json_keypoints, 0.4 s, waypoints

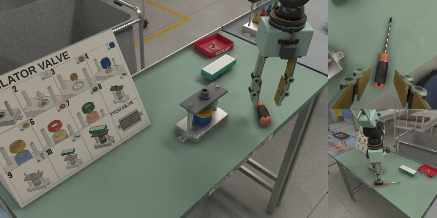R 728 272 79, 1 1 -100, -69 -72 -1, 58. Camera 379 1066 736, 53 -54 -66, -71 -70 0
{"arm": {"points": [727.8, 271.1, 198.5, 755.2, 300.2, 78.8, 701.5, 243.8, 78.2]}}

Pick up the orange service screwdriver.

{"arm": {"points": [726.9, 270.0, 197.5, 754.2, 298.1, 77.6, 699.7, 242.3, 77.4]}}
